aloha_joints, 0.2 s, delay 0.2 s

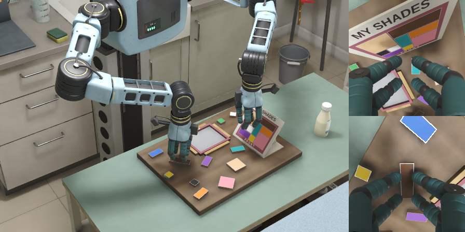R joints 81 56 -100 112 -102 76 118, 427 -215 57, 0 0 -100, -50 87 0, 13, tips 19 -15 131, 19 15 131, -19 15 131, -19 -15 131. L joints 92 8 -102 70 -84 79 30, 517 -2 117, 0 1 -100, 86 -52 0, 12, tips 19 14 131, 19 -14 131, -19 -14 131, -19 15 131. Torso joints 637. Base. Camera 1294 -1113 1154, -56 56 -61, 71 71 0
[1.601, 0.138, -1.788, 1.220, -1.473, 1.384, 0.528, 0.11, 0.019, 0.014, 0.131, 0.019, -0.014, 0.131, -0.019, -0.014, 0.131, -0.019, 0.015, 0.131, 1.409, 0.974, -1.739, 1.949, -1.775, 1.329, 2.054, 0.11, 0.019, -0.015, 0.131, 0.019, 0.015, 0.131, -0.019, 0.015, 0.131, -0.019, -0.015, 0.131, 0.637, 0.000, 0.000, 0.000]

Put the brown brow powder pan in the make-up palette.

[1.601, 0.137, -1.788, 1.219, -1.473, 1.384, 0.528, 0.11, 0.019, 0.014, 0.131, 0.019, -0.015, 0.131, -0.019, -0.015, 0.131, -0.019, 0.015, 0.131, 1.377, 0.963, -1.751, 1.929, -1.806, 1.290, 2.054, 0.11, 0.019, -0.014, 0.131, 0.019, 0.014, 0.131, -0.019, 0.014, 0.131, -0.019, -0.014, 0.131, 0.637, 0.000, 0.000, 0.000]
